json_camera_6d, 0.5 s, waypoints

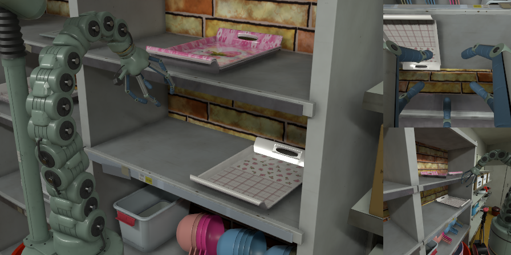R -111 -115 1617, 41 57 71, -5 -77 64, 88, tips 0 -50 191, 48 -16 192, 29 40 192, -29 40 192, -48 -15 192. Camera 2009, -1 -93 -37
{"arm": {"position": [-0.111, -0.115, 1.617], "rotation": [-0.909, 0.300, 0.288, -0.049, -0.765, 0.642], "gripper": 0.088, "thumb": [0.000, -0.050, 0.191], "index": [0.048, -0.016, 0.192], "middle": [0.029, 0.040, 0.192], "ring": [-0.029, 0.040, 0.192], "little": [-0.048, -0.015, 0.192]}}

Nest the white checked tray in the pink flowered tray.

{"arm": {"position": [-0.073, -0.036, 1.591], "rotation": [-0.936, 0.262, 0.235, -0.068, -0.789, 0.610], "gripper": 0.113, "thumb": [0.000, -0.062, 0.191], "index": [0.059, -0.019, 0.192], "middle": [0.037, 0.050, 0.192], "ring": [-0.037, 0.050, 0.192], "little": [-0.059, -0.019, 0.192]}}
